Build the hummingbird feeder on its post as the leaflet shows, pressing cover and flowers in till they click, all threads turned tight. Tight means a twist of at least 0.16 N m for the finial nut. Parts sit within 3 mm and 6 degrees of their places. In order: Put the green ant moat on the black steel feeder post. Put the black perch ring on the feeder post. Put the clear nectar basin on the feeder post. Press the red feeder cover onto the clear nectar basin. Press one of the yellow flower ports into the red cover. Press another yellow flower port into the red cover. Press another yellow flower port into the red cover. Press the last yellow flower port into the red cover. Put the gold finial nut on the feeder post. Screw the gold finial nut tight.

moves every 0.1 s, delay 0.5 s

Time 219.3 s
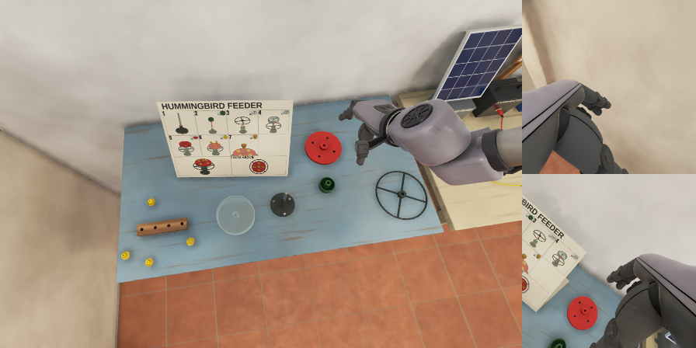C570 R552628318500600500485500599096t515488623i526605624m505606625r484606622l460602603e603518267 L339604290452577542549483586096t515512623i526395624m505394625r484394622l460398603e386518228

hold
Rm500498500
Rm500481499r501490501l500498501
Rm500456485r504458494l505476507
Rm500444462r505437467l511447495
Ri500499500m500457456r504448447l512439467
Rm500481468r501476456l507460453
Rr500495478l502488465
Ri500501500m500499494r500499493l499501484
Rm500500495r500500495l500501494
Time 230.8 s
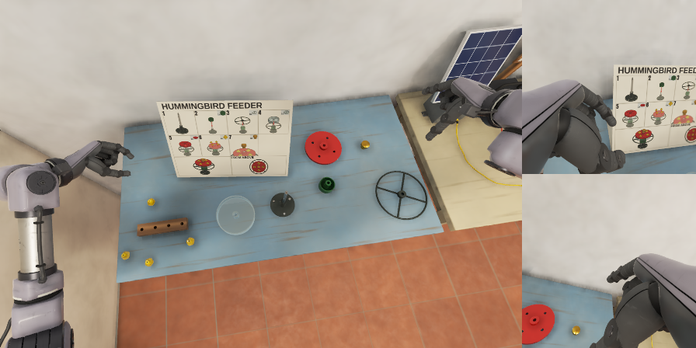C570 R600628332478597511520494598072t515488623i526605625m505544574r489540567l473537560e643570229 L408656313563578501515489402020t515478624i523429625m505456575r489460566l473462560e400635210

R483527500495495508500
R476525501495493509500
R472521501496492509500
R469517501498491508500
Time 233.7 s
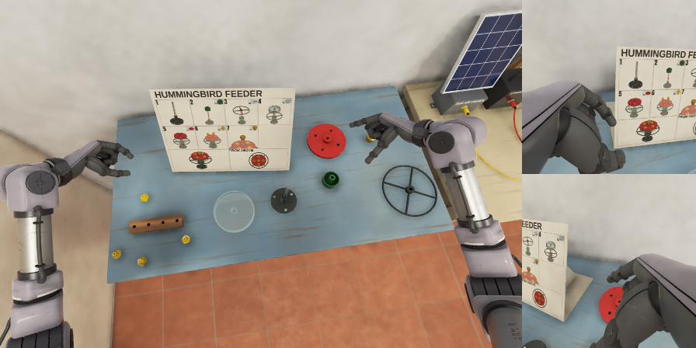C568 R569655338441579483486511598072t515488623i526605625m505544574r489540567l473537560e610629242 L408655322563578500515489402020t515478624i523429625m505456575r489460566l473462560e400634219

R505540492501504499500t500509501i499491501
R505544490500504499500t500511500i499490500
R504546490500504499500t500511500i499490500
R500544491501503499500t500511500i499490500
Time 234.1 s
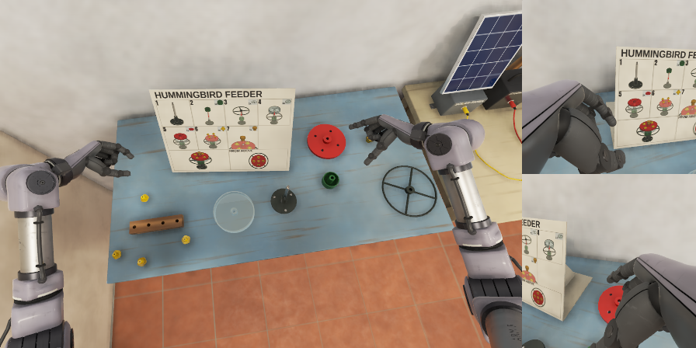C568 R570659338441579483487511598070t515489623i526604625m505544574r489540567l473537560e610630241 L408656322563578500515489402020t515478624i523429625m505456575r489460566l473462560e400634219

R497541492501502499500t500511500i499489500
R492532494500502499500t500511500i499489500
R490521497t500511500i499489500
R493510499t500511499i499490499m500500499r500500499l500500499
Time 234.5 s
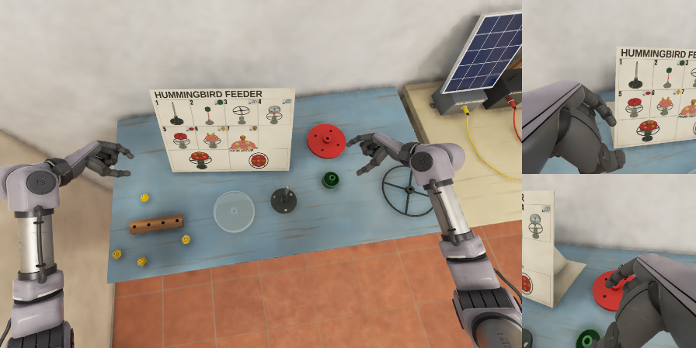C568 R572676334441579486491511599053t515500624i525593626m505544574r489540567l473537560e606635236 L408656322563578500515489402020t515478624i523429625m505456575r489460566l473462560e400634219

Rt500497500i500499500m500499500l500501500
Rt500497500i500499500m500500501
Rt500499500m500500501l500500501
R499502500t500510499i499490498m500500499l500500499
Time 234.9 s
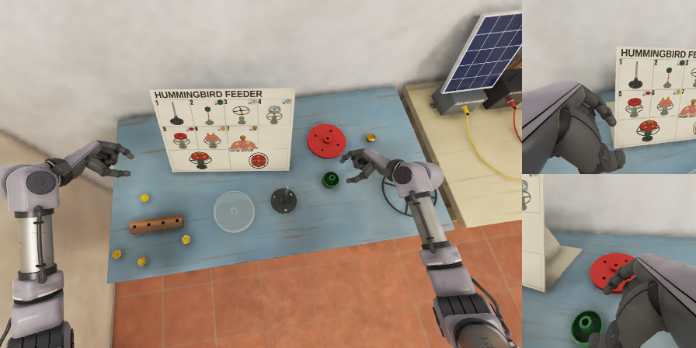C568 R569693331441580488495511599031t515515624i523578626m505544574r489540567l473537560e597641232 L408656322563578500515489402020t515478624i523429625m505456575r489460566l473462560e400634219

R495507499t500501500i500499500m500500499l500499500
R491513498t500502500i500497500
R489516497t500502501
R490515497t501516497i499486496m500500499r500500499l500500499
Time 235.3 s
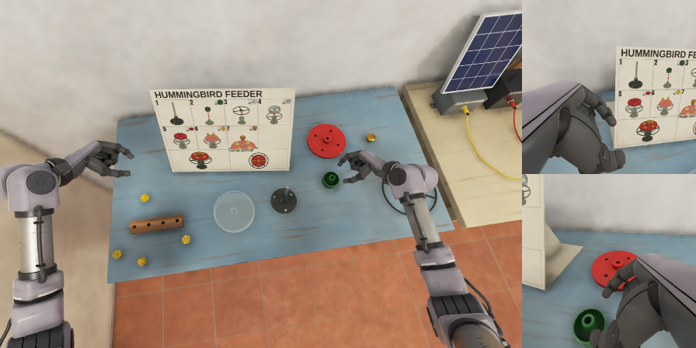C568 R568694331441580488495511599029t515515624i523574626m505543575r489540566l473538559e596641232 L408656322563578500515489402020t515478624i523429625m505456575r489460566l473462560e400634219

R491513498t500500501i500499500m500500501r500500501l500501500
R492510499t499499500r500500501
Rt499495501m500500501r500500501l500500501
R499501500
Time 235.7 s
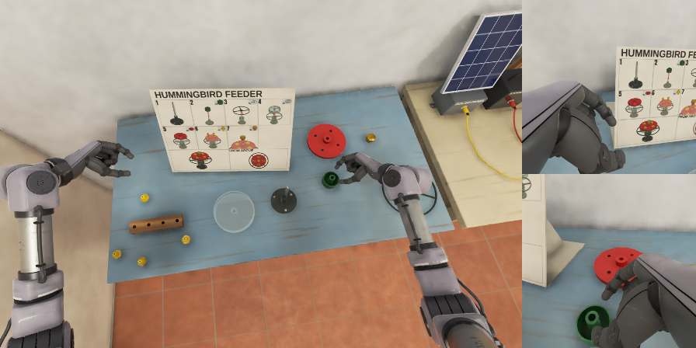C568 R566698331441580488495511599022t515519624i523570625m505543574r489540566l473537560e594643232 L408656322563578500515489402020t515478624i523429625m505456575r489460566l473462560e400634219

R500500500
hold
Rt500502500i500499500
Rt500505500i499496500
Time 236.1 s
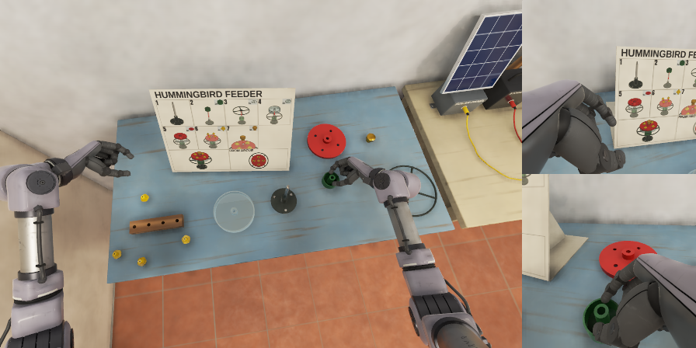C568 R562703330441580488495511599017t515523624i522568625m505543575r489540566l473538560e589645232 L408656322563578500515489402020t515478624i523429625m505456575r489460566l473462560e400634219

hold
Rt500504500i499496500
Rt500503500i499496500
Rt500503500i500496500
Rt500503500i500496500
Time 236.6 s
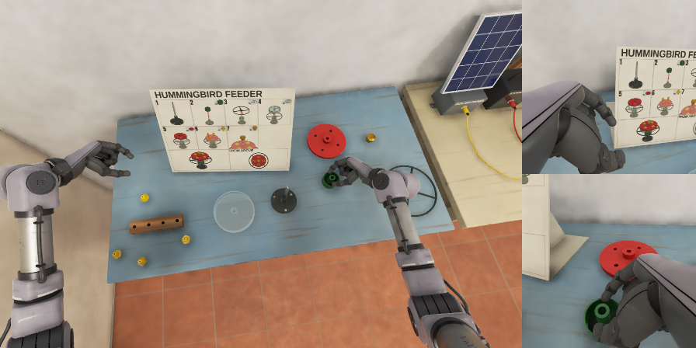C568 R562703330441580488495511599016t515524624i522568625m505543574r489540566l473537560e588645232 L408656322563578500515489402020t515478624i523429625m505456575r489460566l473462560e400634219

Rt500501500i500499500
Rt501504499i500495498m500500499r500500499l500500499
Rt501509497i499490496m500500497r500500497l500500497
R500498500t502513496i499486495
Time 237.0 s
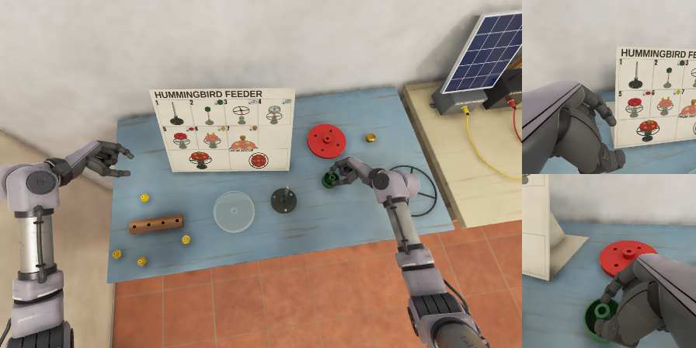C568 R562703330441580488495511599009t515529624i522563625m505543574r489540566l473537560e588645232 L408656322563578500515489402020t515478624i523429625m505456575r489460566l473462560e400634219

R500486500i499488496m500500497r500500497
R499473499i499488496m500500497r500500497l500500498
R494462497500499500500t502513497m500500497l500500498
R486459494500498500500m500500497r500500497l500500498
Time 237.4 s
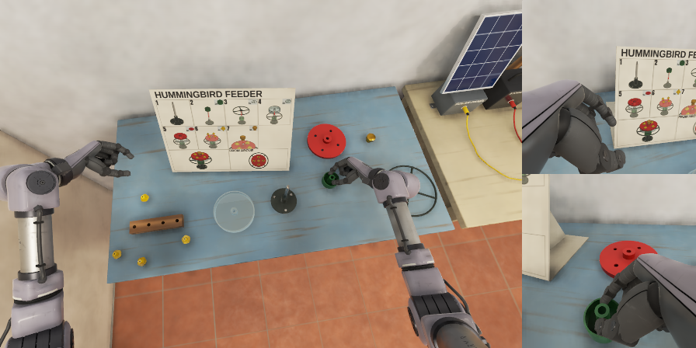C568 R562703330441580488495511599007t515530624i522561625m505543574r489540566l473537559e588645232 L408656322563578500515489402020t515478624i523429625m505456575r489460566l473462560e400634219

R473459490500496500500m500500497r500500497l500500498
R464462485500495501500
R460463484500495501500t504512496m500500497r500501497l500501498
R461464484500495500500
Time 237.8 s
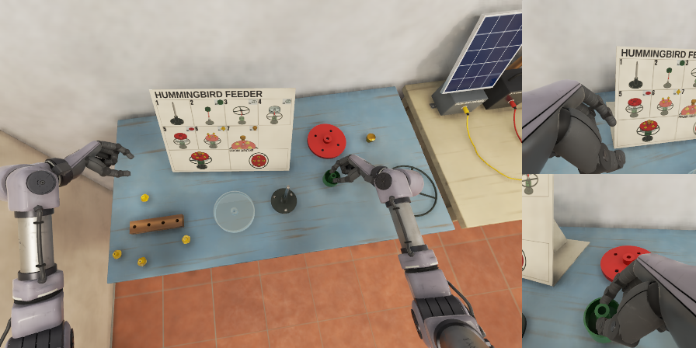C568 R562697330441580489495510599005t514531624i522560625m505543570r489540562l473537557e591644230 L408656322563578500515489402020t515478624i523429625m505456575r489460566l473462560e400634219

R462465485499494500500
R460464484499494501500m500501498r500501499l500501498
R458467484500494501500
R460475484500495500500
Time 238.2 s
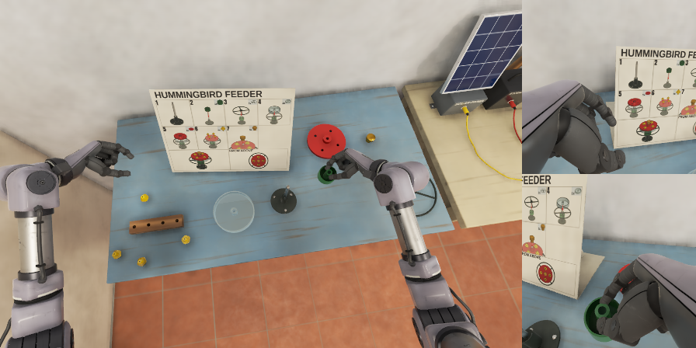C568 R549677324442580486490510599005t513532624i522560625m505543567r489540559l473538554e586646226 L408656322563578500515489402020t515478624i523429625m505456575r489460566l473462560e400634219

R468491488500496500500m500501499r500501499l500501499
R480507493499497500500
R491509496t502510497i499490496
hold
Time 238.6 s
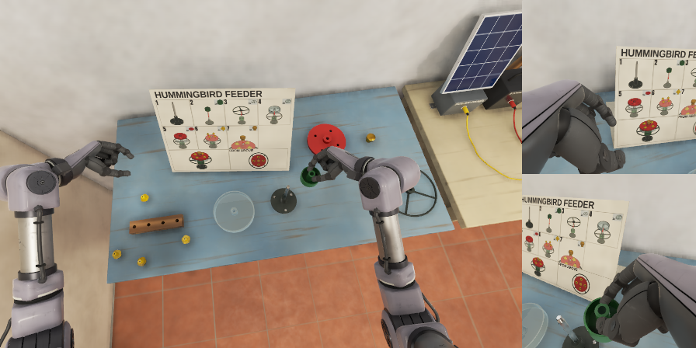C568 R534663318443580482483510598005t514532624i522560625m505544564r488541557l473539553e573650226 L408656322563578500515489402020t515478624i523429625m505456575r489460566l473462560e400634219

hold
Rt503510497
R500501500
R500505500499500500500
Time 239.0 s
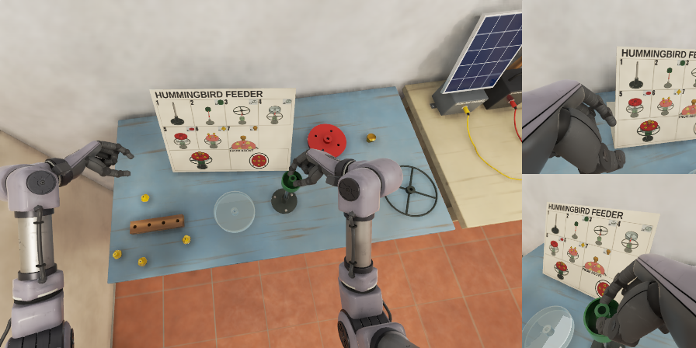C568 R521659312444580479478510597006t514532624i522560625m505545563r488543555l472540551e551651224 L408656322563578500515489402020t515478624i523429625m505456575r489460566l473462560e400634219

R499510500498500499500
R499515500498500499500
R499519501
R501526500
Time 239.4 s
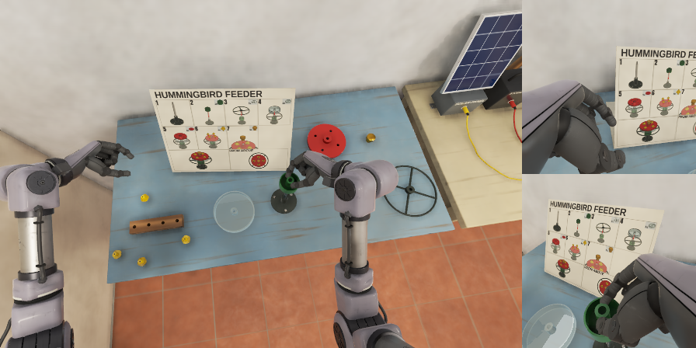C568 R520660312444580478478511597006t514532624i522560625m505545563r488543555l472540551e551651224 L408656322563578500515489402020t515478624i523429625m505456575r489460566l473462560e400634219

R501533500
R500537500
R500536500t503513496i499488496
R500531500
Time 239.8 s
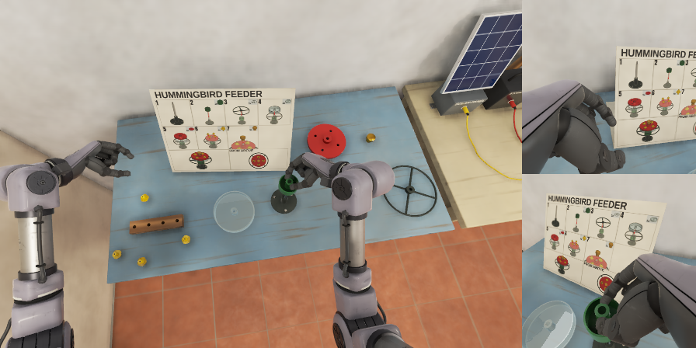C568 R520664312445580476478513597006t515531624i522560625m505545563r488543555l472540551e550651224 L408656322563578500515489402020t515478624i523429625m505456575r489460566l473462560e400634219

R500526500
R500519500
R500512500
R500506500t503510497i499490496
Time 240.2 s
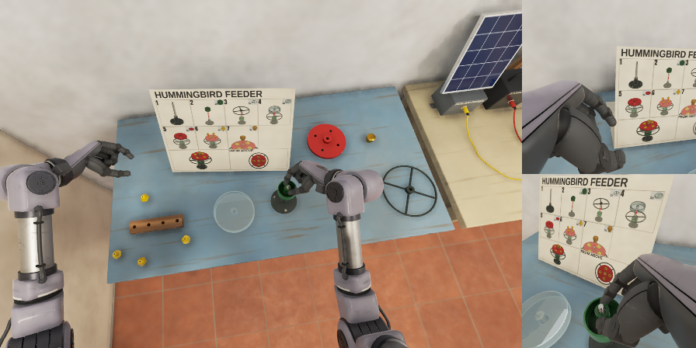C568 R520677312445580476477513596006t515531624i522560625m505545563r488543555l472540551e552651221 L408656322563578500515489402020t515478624i523429625m505456575r489460566l473462560e400634219

Rt502506499i499494498
Rt502504499i500496499m500500501r500500501l500500501
Rm500499501r500500502
Rt501504499i499497499r500500501
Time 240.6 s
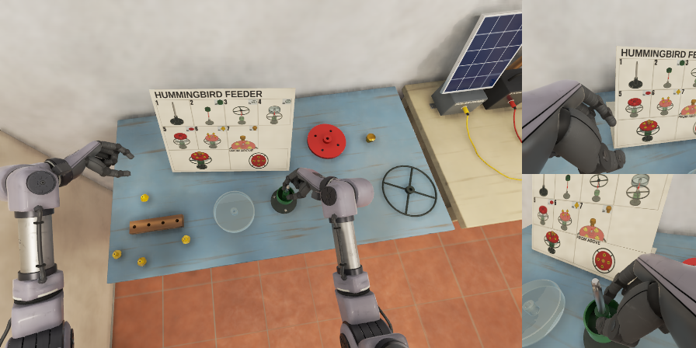C568 R520689312445580476477513596006t515532624i522560625m505545563r488543555l472540551e554651219 L408656322563578500515489402020t515478624i523429625m505456575r489460566l473462560e400634219

R500499500t500502500i500498500m500500499
Rt499500500i500500499r500500499l500500499
R500499500t500499500
R500498500i500501500r500500499
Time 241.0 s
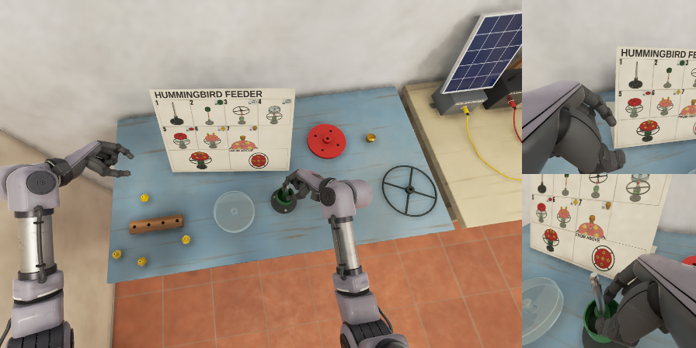C568 R520690312445580476478513597007t515531624i522561625m505545563r488543555l472540551e554651219 L408656322563578500515489402020t515478624i523429625m505456575r489460566l473462560e400634219

R502493501t501499500i500501500
R507486503t500497500i500503501
R520479505500502500500t500493500i501507500m500499504r500499503l500499503
R533477506500506500500t500490500i501510500m500499506r500498506l501498505
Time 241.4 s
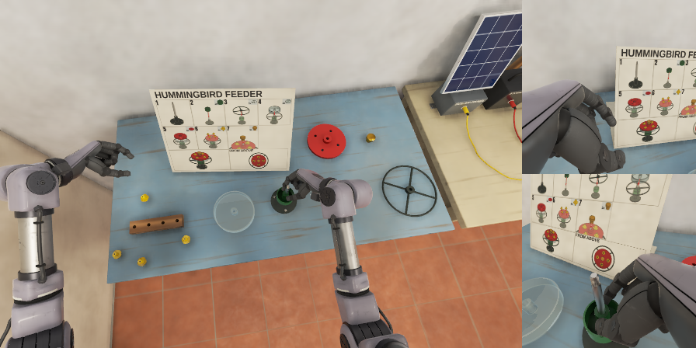C568 R520690312445580476478513597008t514530624i522562625m505545563r488543556l472540551e554651219 L408656322563578500515489402020t515478624i523429625m505456575r489460566l473462560e400634219

R544488503500511500500t500489500i501512500r500498508l501498506
R551500499501515500500m500500506l500499505
R554507496501517500500m500500506r500500504l500500504
R555508496501518500500r500500503
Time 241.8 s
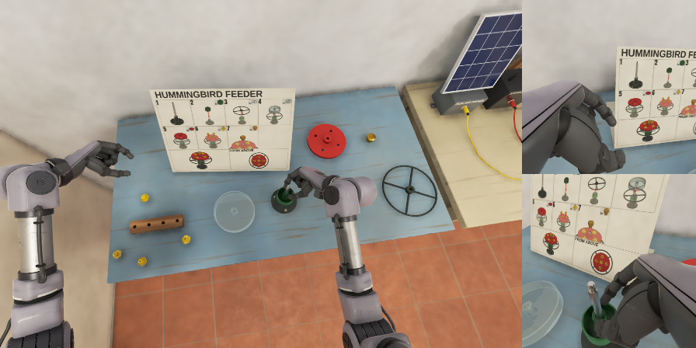C568 R524684314445580477479513597013t515527624i522565625m505545563r488542556l472540551e558651220 L408656322563578500515489402020t515478624i523429625m505456575r489460566l473462560e400634219

R554507497501518500500
R554507496501519500500m500500501
R554508496501519500500
R553508496501518500500
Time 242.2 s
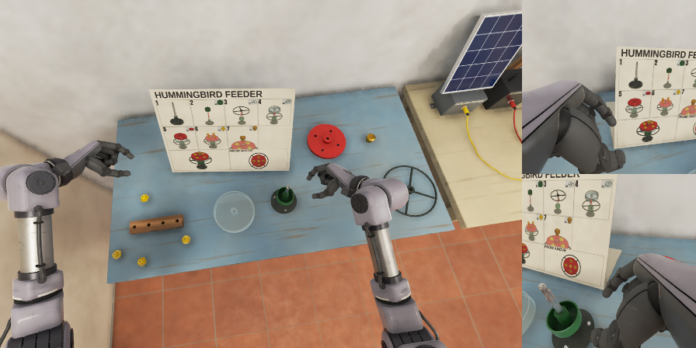C568 R546683314442581490499512599029t515516624i523577625m505544571r489540564l473538558e581648213 L408656322563578500515489402020t515478624i523429625m505456575r489460566l473462560e400634219

R554508497501518500500
R554507497501518500500
R554508497500519499500
R554508496500519499500
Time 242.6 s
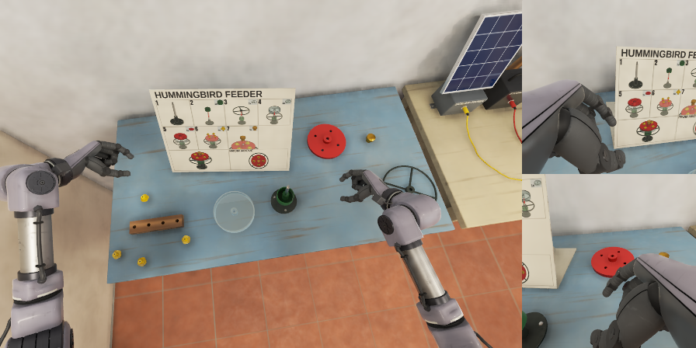C568 R569685313441580507526511596030t515515624i523577625m505544574r489540566l473538559e602638205 L408656322563578500514489402020t515478624i523429625m505456575r489460566l473462560e400634219

R553508497501518499500
R554509497501519499500
R554509497501519500500
R552509497501519500500
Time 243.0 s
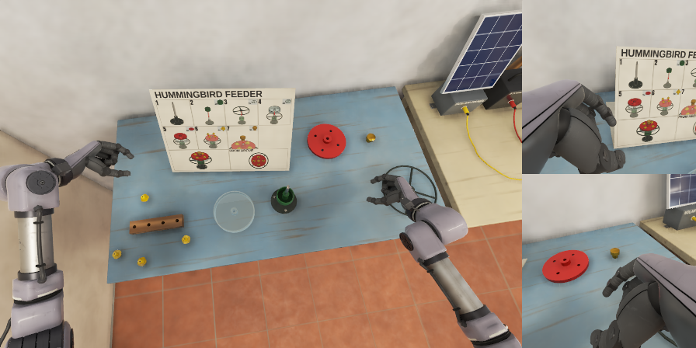C568 R593688312445580523551511585030t515515624i523577625m505544574r489540566l473538559e616627201 L408656322563578500515489402020t515478624i523429625m505456575r489460566l473462560e400634219

R552510498501519499500
R547512500501517499500
R527517506501512500500
R505520510
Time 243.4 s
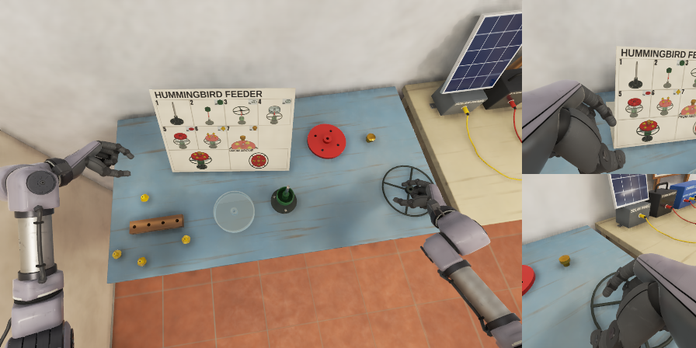C568 R616692312453580537572510569030t515515624i523577625m505544574r489540566l473538559e623620201 L408656322563578500515489402020t515478624i523429625m505456575r489460566l473462560e400634219

R495515509
hold
hold
hold
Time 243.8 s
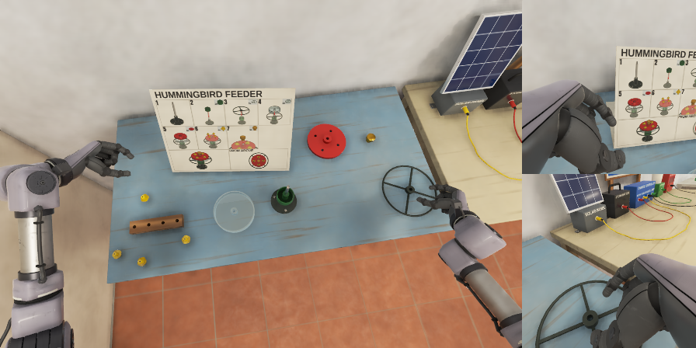C568 R636697312463580548586509551030t515515624i523577625m505544574r489540566l473538559e622622204 L409656322563578500515489402020t515478624i523429625m505456575r489460566l473462560e400634219

R497508503t501502500i500499500
R495515507t501505500i500496500
R493516509
R493515508t500501500i500499500
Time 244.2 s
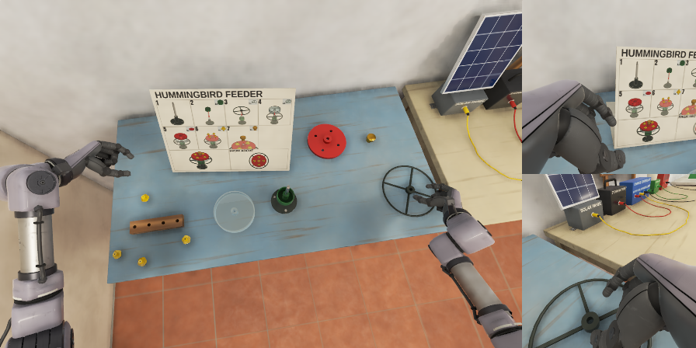C568 R635700315464580548586509550030t515515624i523577625m505544574r489540566l473538559e618627206 L408656322563578500515489402020t515478624i523429625m505456575r489460566l473462560e400634219

R495513507
R496510506t500505499i500495499r500500499
R498505503t500501500i500499500r500499500
R499502501t500502500i500498500
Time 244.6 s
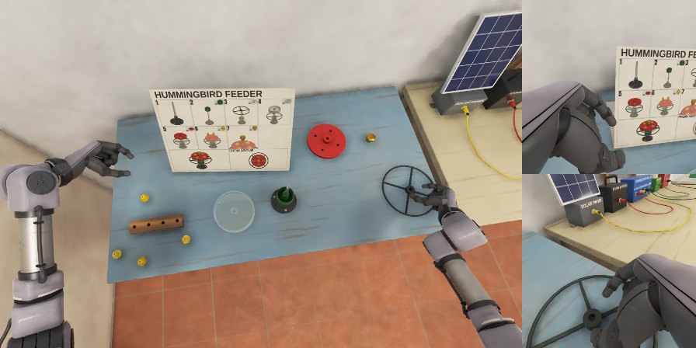C568 R633705317464580548586509550026t515518624i523575625m505544574r489540566l473538559e614630208 L408656322563578500515489402020t515478624i523429625m505456575r489460566l473462560e400634219

Rt500506499i499494499m500500498r500500499l500500499
Rt499499501i500501501m500500501r500501500l500500501
Rt499499501i500501501m500500501
Rt499501501i500500501r500500501
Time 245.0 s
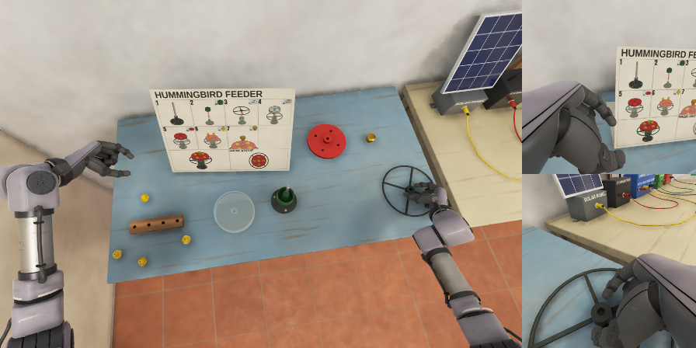C568 R631710319464580548586509550021t515522624i523571625m505544574r489540566l473538559e608636212 L408656322563578500515489402020t515478624i523429625m505456575r489460566l473462560e400634219

Rt500504500i500495500
Rt500506500i500494500
Rt500506500i500494500
Rt499506500i499494500
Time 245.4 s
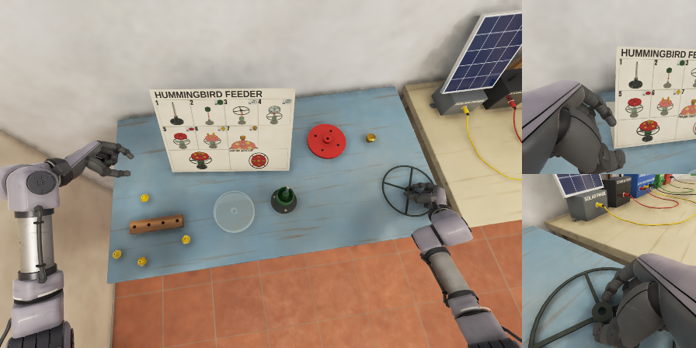C568 R631710320464580548586509550019t515523624i523571626m505544574r489540566l473538560e608636212 L408656322563578500515489402020t515478624i523429625m505456575r489460566l473462560e400634219

Rt499507500i499494500
Rt500507498i500494498m500500499r500500499l500500499
Rt500513496i499490496m500500497r500500497l500500497
Rt501517494i499486494
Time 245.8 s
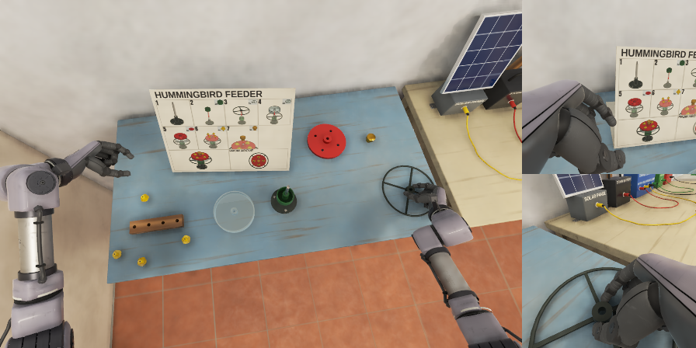C568 R631709319464580548586509550015t516525625i522566626m505544574r489540566l473538560e608636212 L408656322563578500515489402020t515478624i523429625m505456575r489460566l473462560e400634219

R500499500m500500497r500500497
R500487500m500500497r500500497l500500498
R499473500t501513497i499488496m500500497l500500498
R491464500500497499500t502508499i499491498m500500497r500500497l500500498
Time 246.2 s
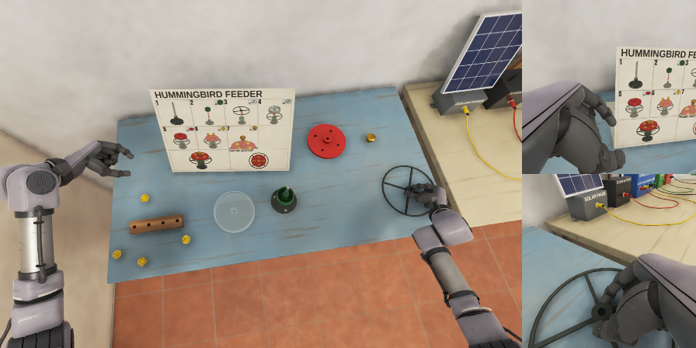C568 R631709319464580548586509550012t516526625i522563626m505544573r489540565l473538559e608635212 L408656322563578500515489402020t515478624i523429625m505456575r489460566l473462560e400634219

R479462499500493500500t503510498i499490497m500500497r500500497l500500498
R465468498500488500500t503512497i499489496m500500497l500500498
R456476498500485500500t503514497i499487496m500500497r500501497l500501498
R451479498500483501500t503515496i499486495m500500497l500501498
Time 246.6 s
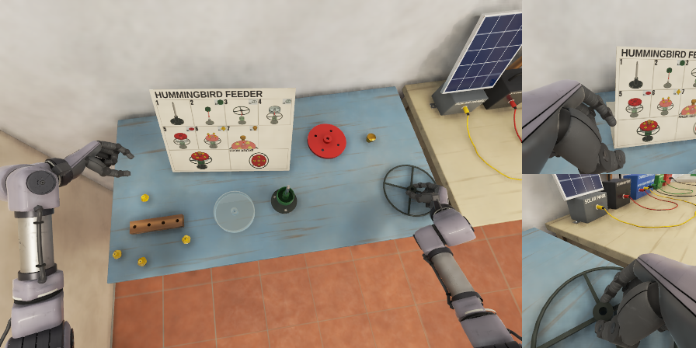C568 R630706319464580548586509550011t514528624i522563625m505544570r489540562l473538556e609634211 L408656322563578500515489402020t515478624i523429625m505456575r489460566l473462560e400634219

R449479497500482501500t503516496i499485495l500501498
R450478497500482501500m500501498r500501499l500501498
R450479498500482500500r500502499
R450479498500482500500l500501499
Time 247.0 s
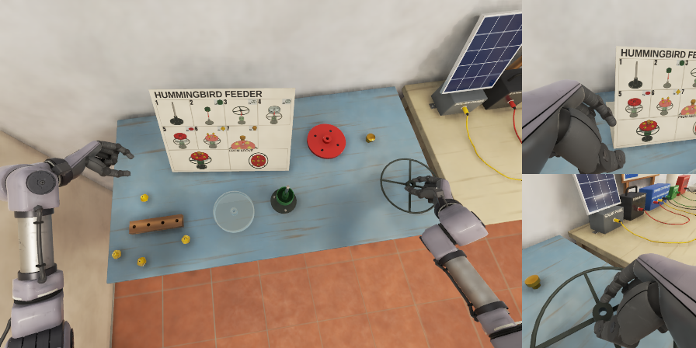C568 R619691319459580543580508560011t515527624i522563625m505544566r489540558l473538554e618626205 L408656322563578500515489402020t515478624i523429625m505456575r489460566l473462560e400634219

R449478498500482501500
R450478498499483501500
R449479499499483500500
R449479499500482500500
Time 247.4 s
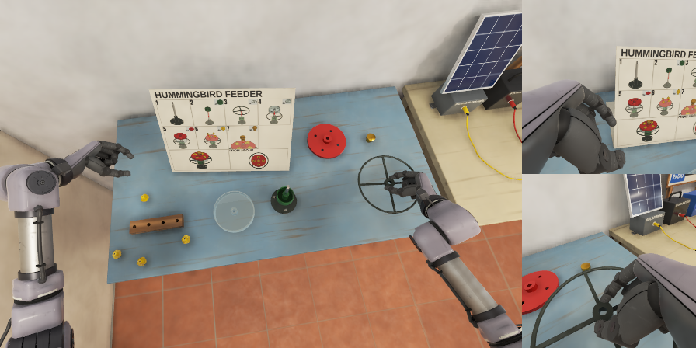C568 R594681317448580530559508580011t515528624i522563626m505545563r488542556l472540551e617626202 L408656322563578500515489402020t515478624i523429625m505456575r489460566l473462560e400634219

R449479499500482501500
R448481498500482501500
R447485498500482501500
R445490499500482500500
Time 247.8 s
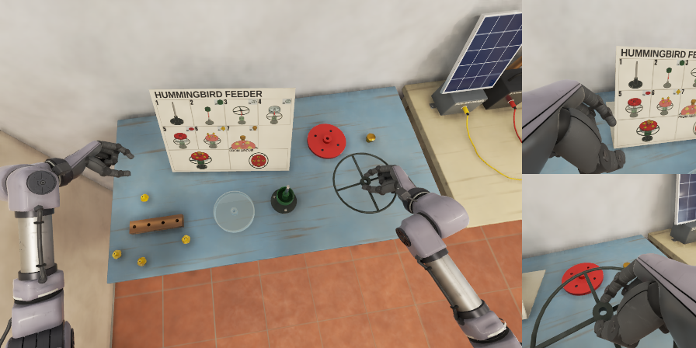C568 R575672315443580517540509591011t515528624i522563626m505545563r488543556l472540551e612631203 L408656322563578500515489402020t515478624i523429625m505456575r489460566l473462560e400634219

R446495499500483500500
R444499499499482500500
R448503498499483500500
R461508499500488500500t504515496
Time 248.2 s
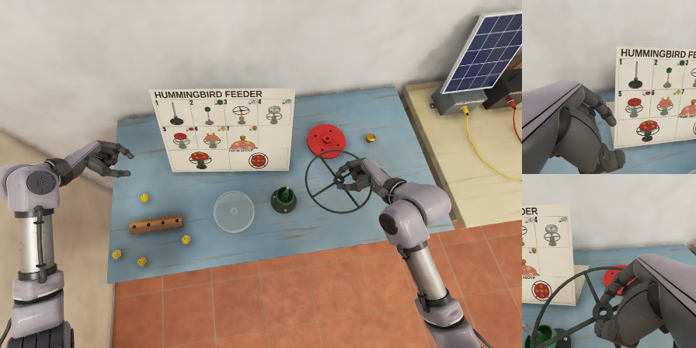C568 R549664314440580500511508599011t515528624i522563626m505545563r488543556l472540551e589645211 L408656322563578500515489402020t515478624i523429625m505456575r489460566l473462560e400634219

R478512499500493500500t504513497i499487496
R492509499t504512497i499488496
Rt503507498i499492498
Rm500500501r500500501l500500501
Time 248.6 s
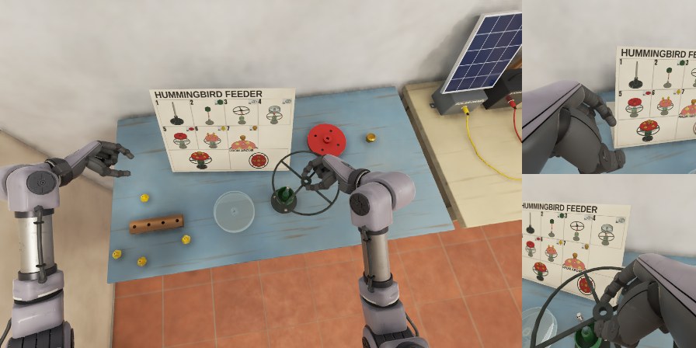C568 R529663313442580486489509599011t515528624i522563626m505545563r488543556l472540551e565651218 L408656322563578500515489402020t515478624i523429625m505456575r489460566l473462560e400634219

Rt501508498r500499501
R500501500i499492498m500499502r500499502l500499501
R500504501500498501500
R500508501500496501500
